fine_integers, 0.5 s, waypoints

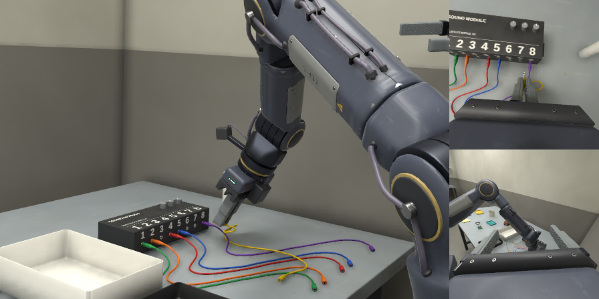R 453 -14 404, 21 97 -8, 96 -19 22, 110. L 645 251 46, 40 31 -86, 62 -79 1, 5. Camera -393 596 371, 94 -31 -17, -30 -95 5
45252,-1412,40426,-13333,-13477,-14698,11000,64531,25093,4552,-27267,-9401,-7389,530

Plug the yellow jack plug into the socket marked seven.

45339,-1421,40390,-13336,-13477,-14707,11000,65314,27497,3211,-27620,-8673,-7485,0
